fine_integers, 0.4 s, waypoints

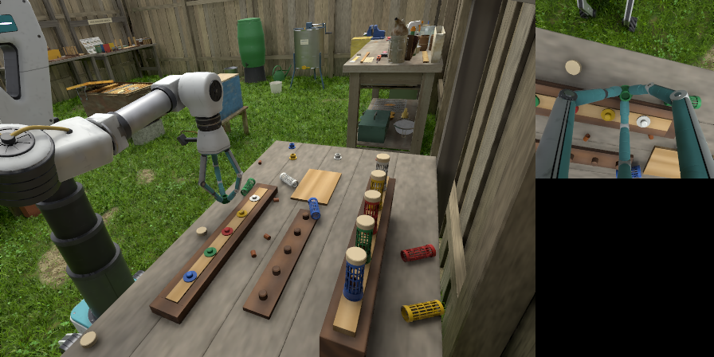R 446 176 856, 0 0 -100, 28 96 0, 14, tips 0 -12 199, 12 7 199, -13 7 199. Base. Camera 884 -369 1303, -41 76 -51, 90 43 -9
44601,17604,85614,-4502,-31091,-53,1419,0,-1188,19903,1190,673,19905,-1307,723,19917,0,0,0

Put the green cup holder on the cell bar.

50157,5678,87424,4450,-31112,20,0,0,-315,19645,-96,152,19408,-44,-1,19426,3,2,1
